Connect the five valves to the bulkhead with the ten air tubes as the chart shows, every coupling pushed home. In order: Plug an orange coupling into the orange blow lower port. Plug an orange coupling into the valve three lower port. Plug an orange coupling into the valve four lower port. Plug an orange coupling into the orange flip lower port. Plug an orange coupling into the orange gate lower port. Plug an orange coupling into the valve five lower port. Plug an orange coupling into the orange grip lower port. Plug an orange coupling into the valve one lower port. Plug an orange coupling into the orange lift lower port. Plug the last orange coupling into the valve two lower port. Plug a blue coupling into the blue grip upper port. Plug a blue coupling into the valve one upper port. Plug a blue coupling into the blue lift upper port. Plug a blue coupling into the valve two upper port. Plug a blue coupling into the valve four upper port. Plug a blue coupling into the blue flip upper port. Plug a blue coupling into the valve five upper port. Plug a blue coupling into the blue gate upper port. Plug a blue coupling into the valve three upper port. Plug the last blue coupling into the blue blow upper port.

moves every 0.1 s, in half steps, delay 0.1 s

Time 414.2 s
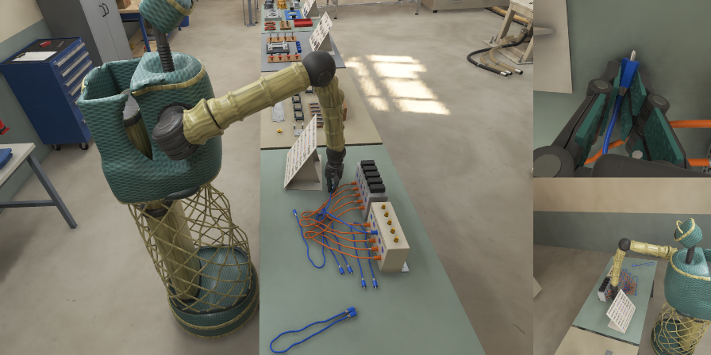C541 R566777556503600507595500470013e535609516

hold
R500496500
R500486500
R500462502
R500438500
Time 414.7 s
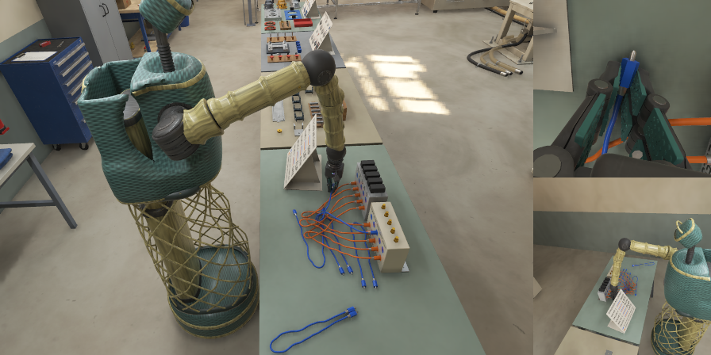C541 R566775556502600507595500470013e533605516

R500418500
R500406500500504500500
R506408502500514500500
R510416502500526502500
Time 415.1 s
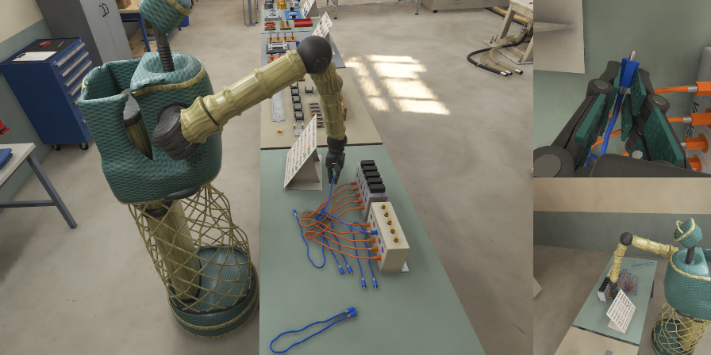C541 R566757556504600506594499467013e528590511

R518432503500542502500
R522448503500554502500
R524464503500564500500
R524472503500570500500
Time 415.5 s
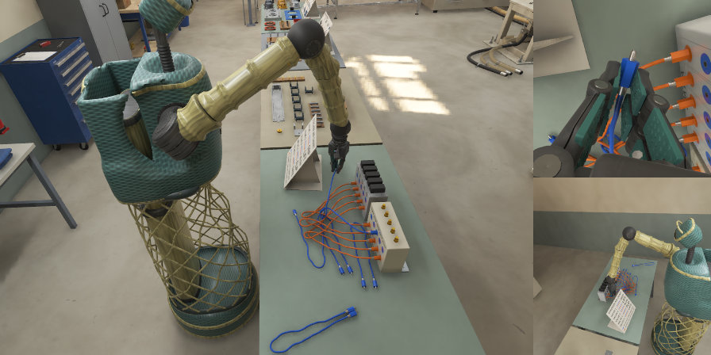C541 R570743556504600505578500437013e522581515

R520484499500570500500
R518494495500570500500
R518508491500568500500
R520520491500562500500
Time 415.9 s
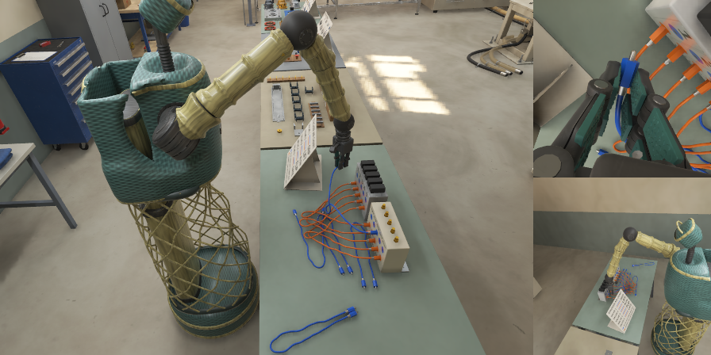C541 R574740556507600502535500406013e518580524

R520534491498548500500
R520544493498532500500
R514546495500518498500
R510540497500508498500
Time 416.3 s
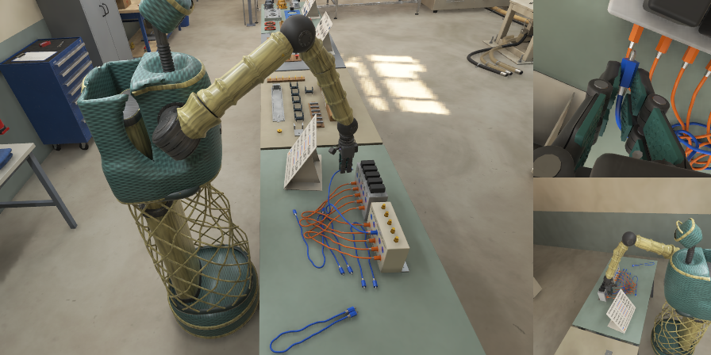C541 R579748554507600500504499400013e520588531

R506526498
R502514500
hold
hold
